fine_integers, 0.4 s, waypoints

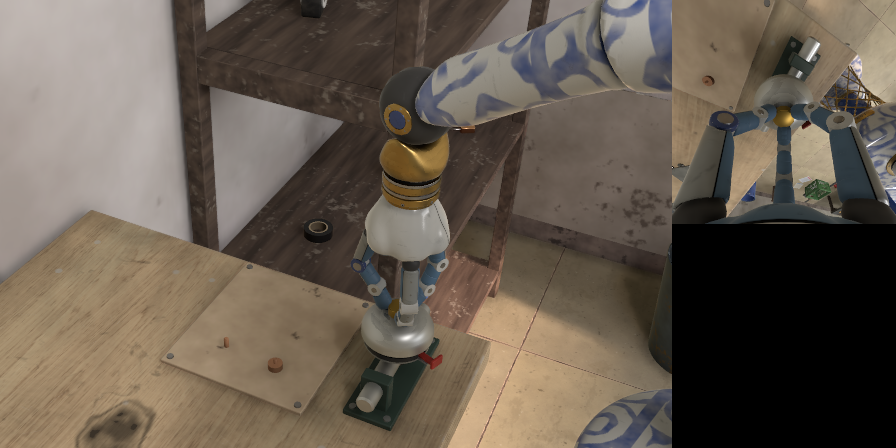R 442 116 117, 0 0 -100, -97 -24 0, 20, tips 0 -18 146, 16 8 146, -15 9 146. Camera 16 754 784, 51 -62 -59, -76 -65 3
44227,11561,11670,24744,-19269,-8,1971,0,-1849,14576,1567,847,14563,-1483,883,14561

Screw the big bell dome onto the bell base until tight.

44180,11632,11673,27960,-14171,19,2544,0,-2115,14613,1823,1003,14595,-1736,1035,14605
